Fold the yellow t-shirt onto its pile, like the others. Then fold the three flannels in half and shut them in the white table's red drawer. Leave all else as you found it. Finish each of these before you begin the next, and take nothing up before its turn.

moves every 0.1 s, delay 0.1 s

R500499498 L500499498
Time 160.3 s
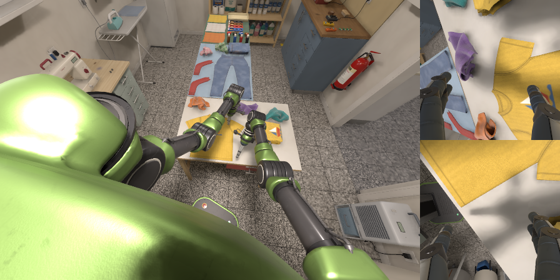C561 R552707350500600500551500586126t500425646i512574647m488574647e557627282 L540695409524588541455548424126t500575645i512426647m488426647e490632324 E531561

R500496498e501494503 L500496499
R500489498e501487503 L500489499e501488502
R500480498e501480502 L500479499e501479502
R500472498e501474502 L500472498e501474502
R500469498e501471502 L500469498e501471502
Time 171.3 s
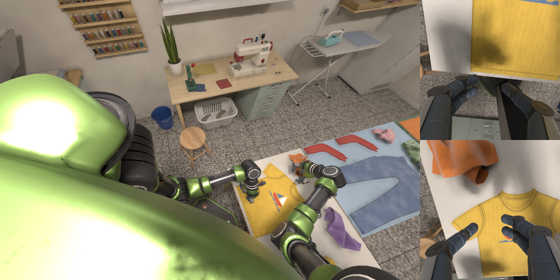C561 R629712305500600500530500405040t500471646i512527647m488527647e570654230 L550714281500600500530500405039t500529646i512472647m488472647e463657272 E531561

B500500501 E493501
E472502
E441505
E408507
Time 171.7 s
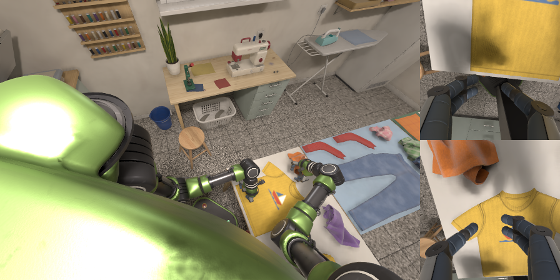C561 R627712310500600500533500406040t500471646i512527647m488527647e571654233 L549714283500600500533500406039t500529646i512472647m488472647e462657271 E529561

E380509
E362511
E356511
E362511
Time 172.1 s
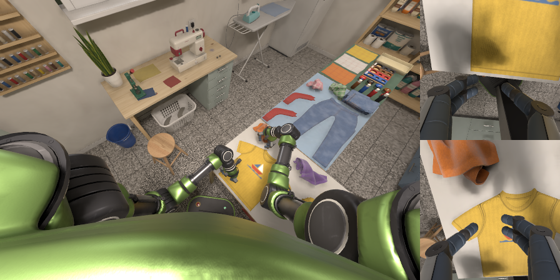C563 R579711359500600500572500430040t500471646i512527647m488527647e563653265 L521714300499600500572500430039t500529646i512472647m488472647e448656250 E502563

E380509
E408507
E443505
hold
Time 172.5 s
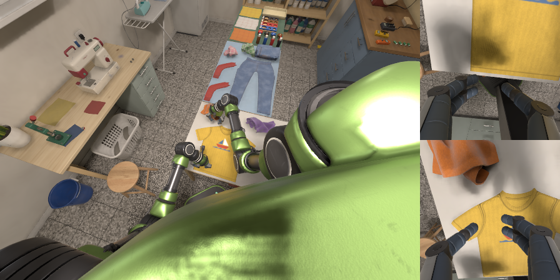C566 R502710383500600500598500478040t500471646i512527647m488527647e537652294 L483713302499600500597500478039t500529646i512472647m488472647e447655222 E471565

hold
hold
hold
hold
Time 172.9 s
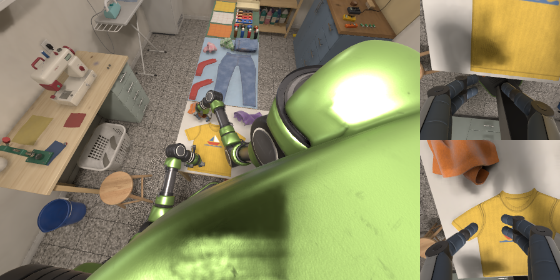C566 R487710382500600500599500488040t500471646i512527647m488527647e531652297 L477713300500600500599500487039t500529646i512472647m488472647e448655217 E466566

hold
R501503500 L501503499
R503508501 L501507500
R505513502500501500500 L502512501500501500500
R506517502 L502516502
R506520503 L502519502
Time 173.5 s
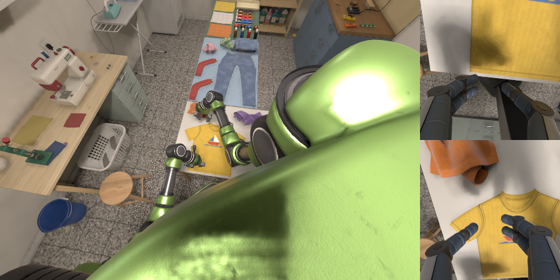C566 R488712383500600500599500487040t500471646i512527647m488527647e531652298 L477715301500600500599500487039t500529646i512472647m488472647e448655218 E466566

R506523503500501500500 L502521502500502500500
R505525503500502500500 L502523501
R504526502 L501524500501502499500
R503527501 L501524500
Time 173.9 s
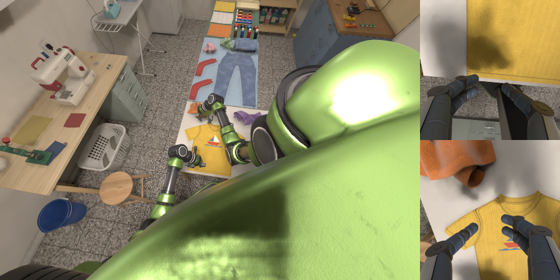C566 R490720384500600499599500486040t500471646i512527647m488527647e531652299 L478721302499600499599500485039t500529646i512472647m488472647e448655220 E466566

R502527500501501499500 L500524500
R501526499 L500523499
R500524499 L500521499
R500520499 L500519498
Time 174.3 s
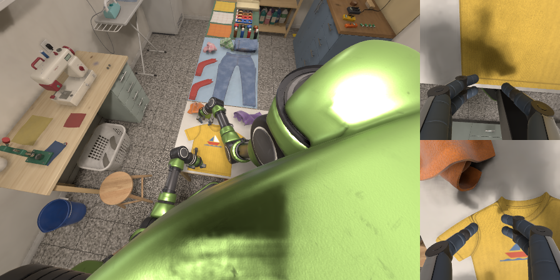C566 R491728385500600500599500485040t500471646i512527647m488527647e531651301 L478729302500600500599500485039t500529646i512472647m488472647e449655221 E466566

R500517498 L500516499
R500511498
L500505499
hold
